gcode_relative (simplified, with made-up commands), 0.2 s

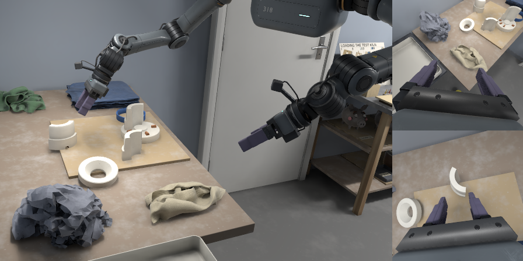R 524 -549 157, 46 -28 -84, -53 -85 -1, 52. L 592 154 298, 20 -71 -67, -98 -13 -14, 94. Base. Camera 1453 513 735, -77 -47 -42, -55 83 9

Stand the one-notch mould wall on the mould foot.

T1 G91 G1 X35.1 Y-11.8 Z-9.7 A0.1 B-0.5 C-4.7 S52.0
